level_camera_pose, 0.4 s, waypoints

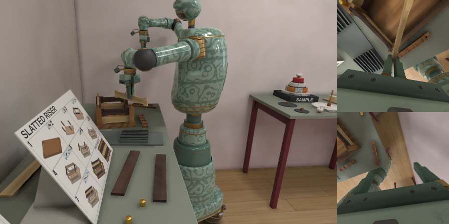R -179 113 1758, 0 100 1, 1 -1 100, 110. L -196 311 1226, 0 100 0, 62 0 78, 8. Base. Camera 485, 1 31 95, 100 -4 0
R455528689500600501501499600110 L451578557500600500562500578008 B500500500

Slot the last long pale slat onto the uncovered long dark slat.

L444576581499600500590500543000
